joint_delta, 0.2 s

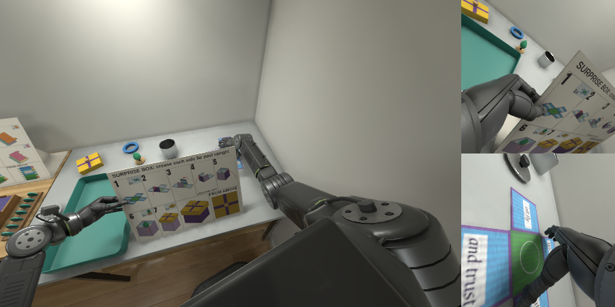R joints 34 12 -2 51 25 -45 -52, 664 -295 8, 21 -29 -93, 84 55 1, 81, tips 12 -31 89, 18 110 90, 3 111 91, -11 111 88, -26 104 71. L joints 4 38 -5 101 88 -60 46, 480 192 167, -11 -96 -25, -89 -2 45, 0, tips 13 -31 105, 18 -42 105, 3 -43 104, -11 -43 103, -22 -45 91. Torso joints 778. Base. Head -26 49. Camera 124 -34 665, 59 -29 -75, -44 -90 0

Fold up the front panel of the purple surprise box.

R500498499476507527486500t499500500i500501500r500500500l500500499 L499500500501499501501500t502486495i499504498m500500501r501503499l500500500 B500500500 E500500
